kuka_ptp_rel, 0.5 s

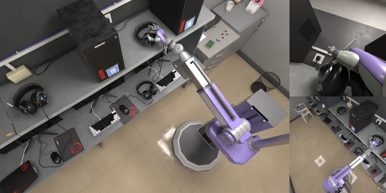R joints 90 105 186 66 -19 -49, 133 -855 654, 39 -78 -48, -4 -54 84, 0, tips 68 76 83, 21 78 124, 2 73 126, -12 106 119, -32 109 93. Torso joints 709. Camera 665 -176 1603, -22 -31 -92, -81 59 0

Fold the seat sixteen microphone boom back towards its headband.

PTP_REL {A1 -0.21, A2 3.52, A3 19.0, A4 -24.21, A5 -9.67, A6 24.31}
